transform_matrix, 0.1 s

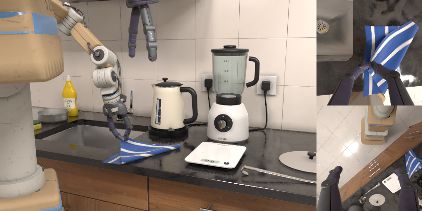R 283 -71 1247, 0 0 -100, 0 100 0, 126, tips 0 -74 146, 0 74 147. L 348 397 917, 26 8 -96, 73 -67 14, 0, tips 0 9 148, 0 -4 147. Camera 69 -765 1280, 33 92 -20, 94 -34 -2
right matrix: -1.000 0.000 -0.003 0.283 0.000 1.000 -0.001 -0.071 0.003 -0.001 -1.000 1.247; gripper: 0.126; thumb: 0.000 -0.074 0.146; index: 0.000 0.074 0.147
left matrix: 0.631 0.733 0.256 0.348 0.742 -0.666 0.079 0.397 0.229 0.140 -0.963 0.917; gripper: 0.000; thumb: 0.000 0.009 0.148; index: 0.000 -0.004 0.147

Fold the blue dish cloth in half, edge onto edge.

right matrix: -1.000 0.000 -0.002 0.283 0.000 1.000 0.000 -0.071 0.002 0.000 -1.000 1.247
left matrix: 0.504 0.821 0.266 0.335 0.839 -0.539 0.076 0.402 0.206 0.185 -0.961 0.920; gripper: 0.001; thumb: 0.000 -0.020 0.131; index: 0.000 0.032 0.122
